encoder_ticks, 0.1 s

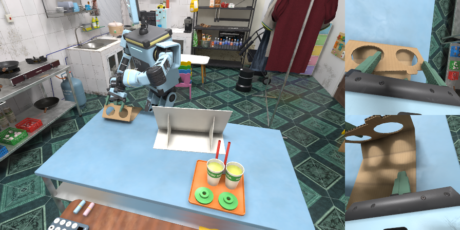R joints 38 13 -58 106 22 -56 18, 408 97 858, 42 65 -63, 76 -63 -15, 0. L joints 104 47 -109 126 48 -73 121, 452 193 940, 47 1 -88, 48 -84 25, 105. Torso joints 485. Base. Camera 864 1356 1627, -53 -65 -54, -78 63 0
2479,2196,1389,3258,2298,1411,2251,0,3226,2585,812,3480,2591,1220,3430,105,485,0,0,2048

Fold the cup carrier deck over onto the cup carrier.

2480,2194,1386,3245,2300,1408,2249,0,3210,2609,837,3469,2677,1292,3394,105,485,0,0,2048
